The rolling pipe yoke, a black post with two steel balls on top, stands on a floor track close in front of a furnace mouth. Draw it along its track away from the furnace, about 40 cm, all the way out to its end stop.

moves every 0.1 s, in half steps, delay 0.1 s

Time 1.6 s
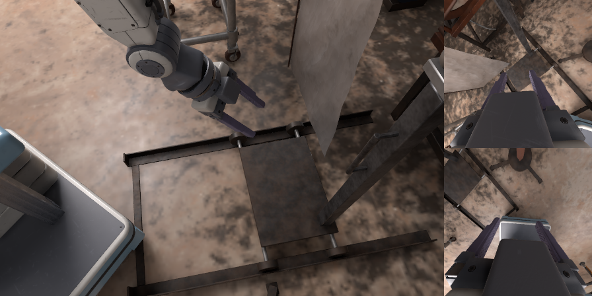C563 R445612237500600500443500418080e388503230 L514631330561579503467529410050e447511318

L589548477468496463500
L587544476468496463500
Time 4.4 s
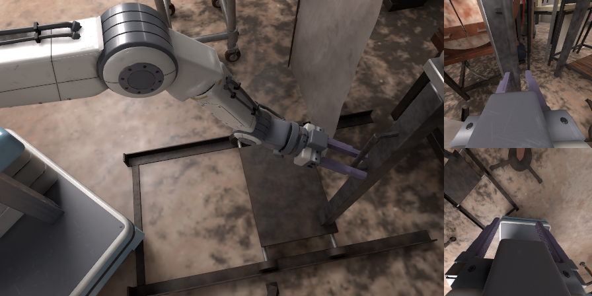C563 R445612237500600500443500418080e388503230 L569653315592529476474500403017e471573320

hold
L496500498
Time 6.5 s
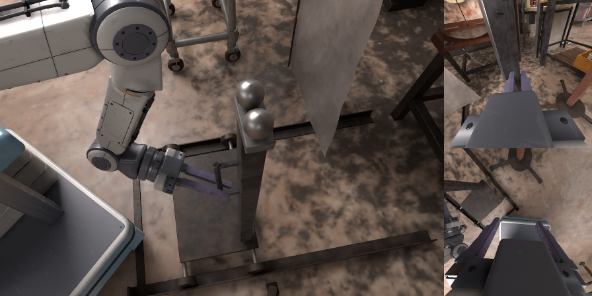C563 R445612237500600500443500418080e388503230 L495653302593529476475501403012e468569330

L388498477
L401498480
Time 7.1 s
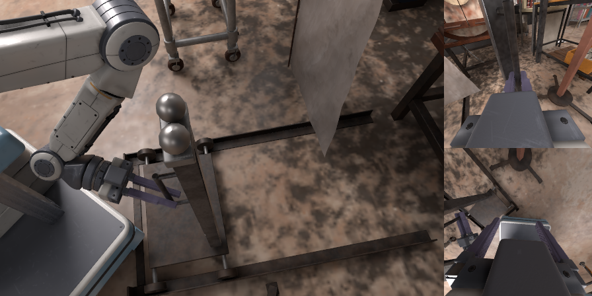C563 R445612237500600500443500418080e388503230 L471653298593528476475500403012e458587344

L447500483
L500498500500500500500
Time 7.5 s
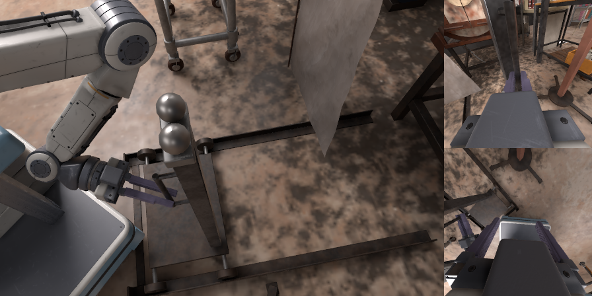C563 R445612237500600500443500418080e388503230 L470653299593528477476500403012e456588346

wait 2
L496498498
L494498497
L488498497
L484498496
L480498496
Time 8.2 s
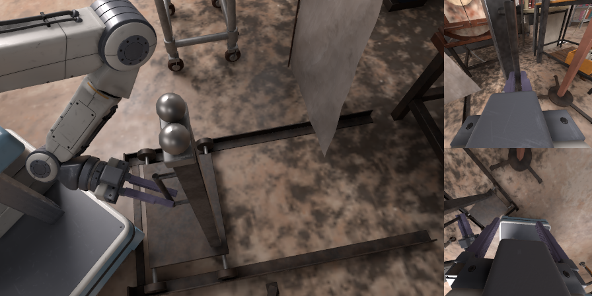C563 R445612237500600500443500418080e388503230 L470653299593528477476500403012e456588346

L476498496
L474498495
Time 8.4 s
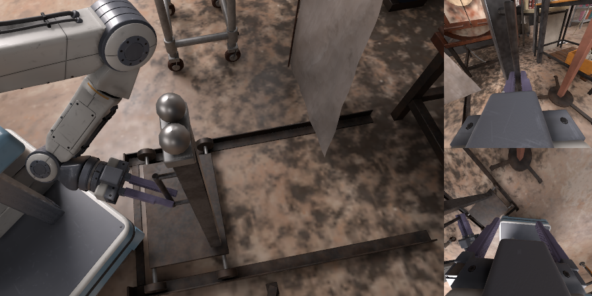C563 R445612237500600500443500418080e388503230 L470653299593528478477500403012e456589346

L473498493
hold
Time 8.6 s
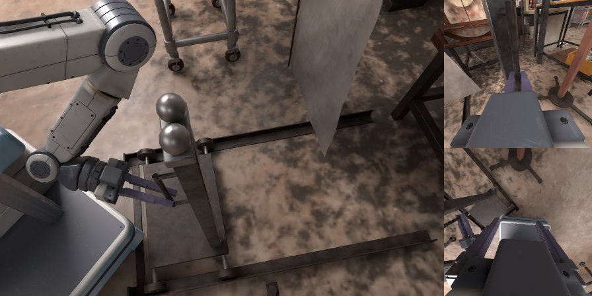C563 R445612237500600500443500418080e388503230 L469653299594527478477500403012e456589346

hold
hold
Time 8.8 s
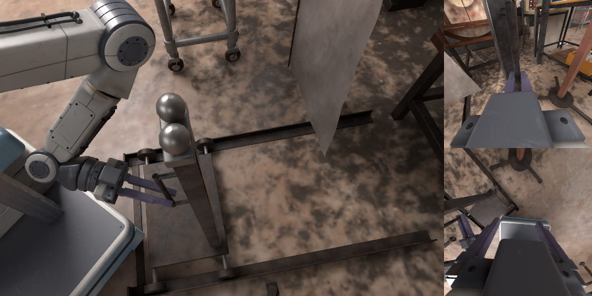C563 R445612237500600500443500418080e388503230 L469653299594527478477500403012e455590347

L477500494502502502523
hold
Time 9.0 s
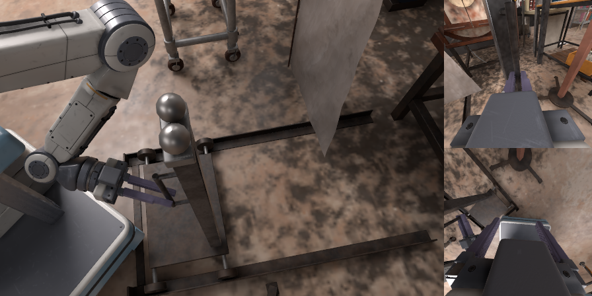C563 R445612237500600500443500418080e388503230 L469653299594527478477500403012e455590347

L482498498
hold
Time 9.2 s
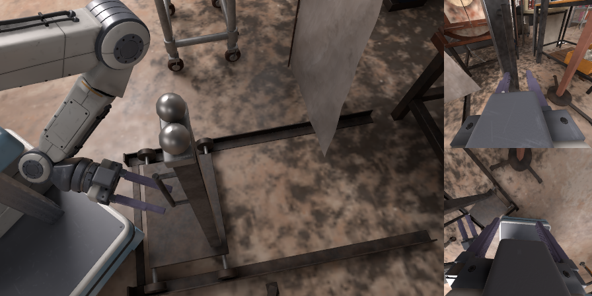C563 R445612237500600500443500418080e388503230 L466653298593528478477500403035e452591350

L500502500
L492518501501502508500
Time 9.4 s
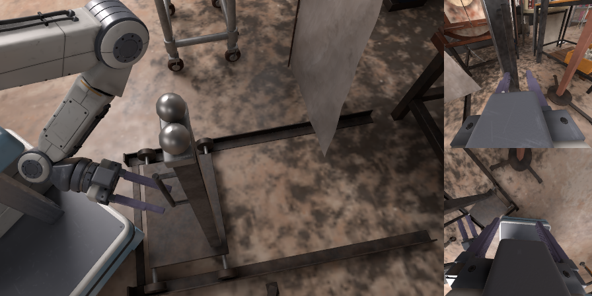C563 R445612237500600500443500418080e388503230 L466653298593528478477500403035e452592350

L480536504502500516515
L463556508505500527500
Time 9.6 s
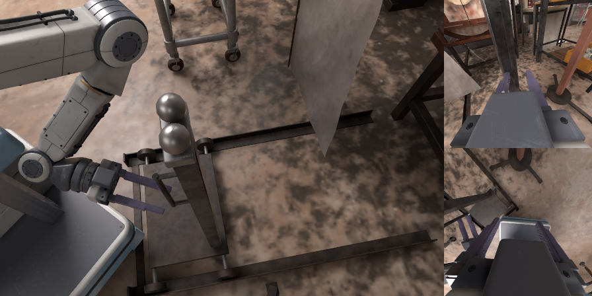C563 R445612237500600500443500418080e388503230 L465654298593530477476500403037e451592351

L451570511509500533515
L442576514510500537500
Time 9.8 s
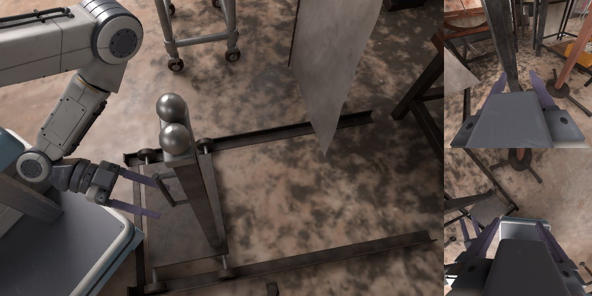C563 R445612237500600500443500418080e388503230 L462659299590538478476500403063e449593354

L436578516510500539515
L432574517510500541500
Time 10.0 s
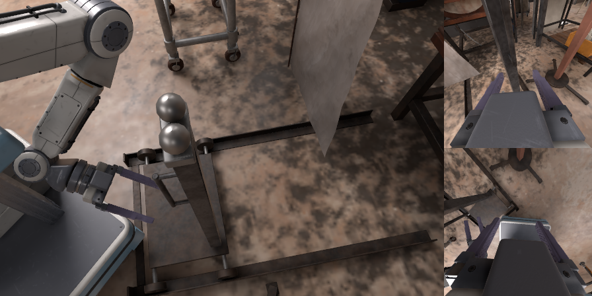C563 R445612237500600500443500418080e388503230 L457666300585548480477500403078e443594358

L428570517508500541500
L434560516509500535500
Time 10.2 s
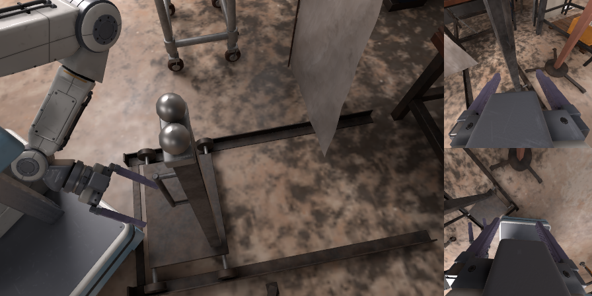C563 R445612237500600500443500418080e388503230 L451672301579558481477500403080e437595363

L446546513505500527500
L467528509504500517500
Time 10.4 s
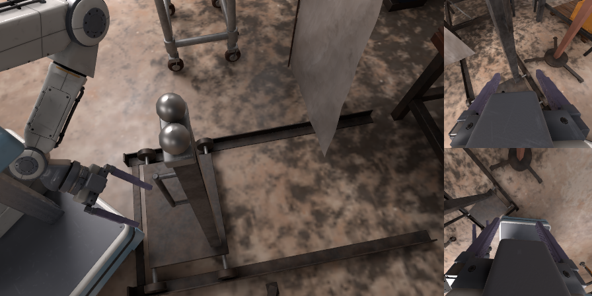C563 R445612237500600500443500418080e388503230 L446677303573566483477500403080e430595367

hold
hold
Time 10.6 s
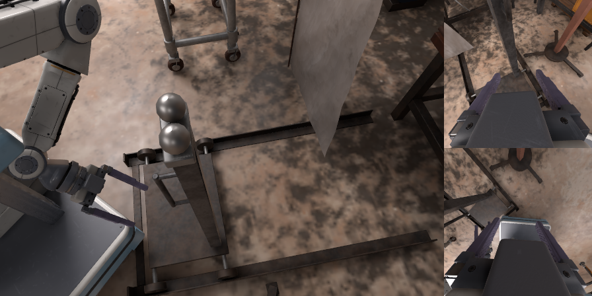C563 R445612237500600500443500418080e388503230 L443680303570570483477500403080e426596369

hold
hold
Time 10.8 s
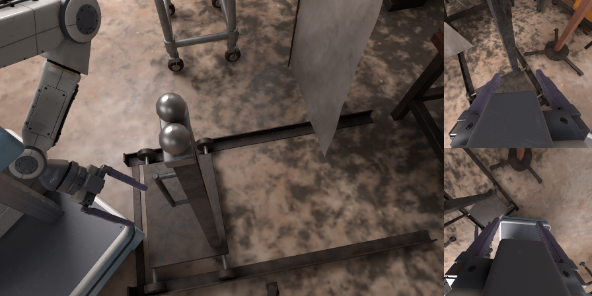C563 R445612237500600500443500418080e388503230 L443680304569570483477500403080e426595369

hold
hold
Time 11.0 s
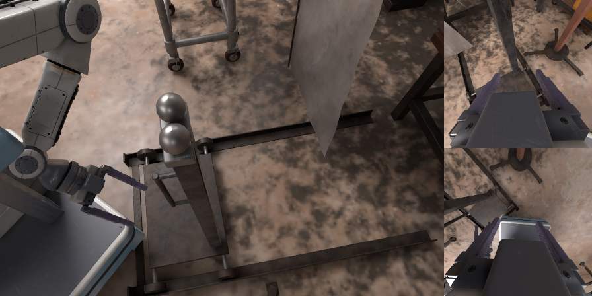C563 R445612237500600500443500418080e388503230 L443680304569570484477500403080e426595369

hold
hold
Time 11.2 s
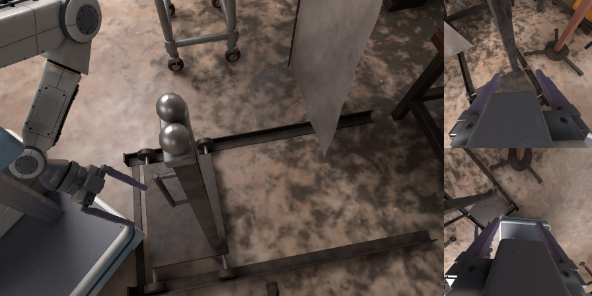C563 R445612237500600500443500418080e388503230 L443680304569570484477500403080e426595369

hold
hold
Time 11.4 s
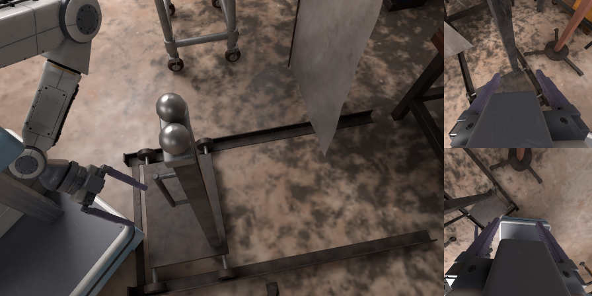C563 R445612237500600500443500418080e388503230 L443680304569570484477500403080e426595369

hold
hold
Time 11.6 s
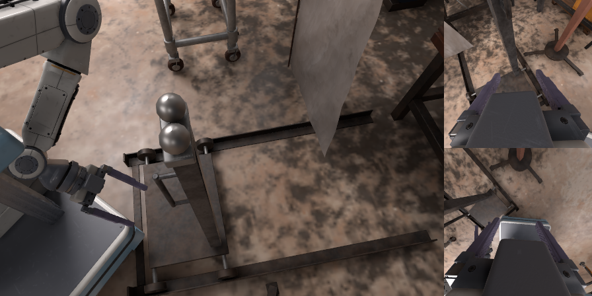C563 R445612237500600500443500418080e388503230 L443680304569570484477500403080e426595369

done
